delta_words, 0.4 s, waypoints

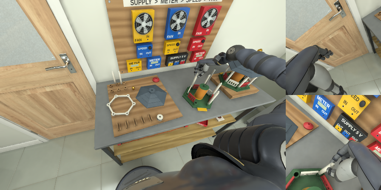R 363 447 566, -13 99 -6, -48 -1 88, 3, tips 16 33 124, 16 57 126, 7 44 67, -10 41 59, -22 41 53. L -462 284 120, 0 100 0, 41 0 -91, 96, tips 15 12 123, 21 -106 124, 4 -106 125, -13 -107 122, -28 -104 102. Base. Camera 597, 0 76 65, 100 0 0

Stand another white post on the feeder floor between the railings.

R down 5 away 2 close 2t501507498i501493498m500500500r500500501l500500500 L right 0 tipaway 0 B500500500
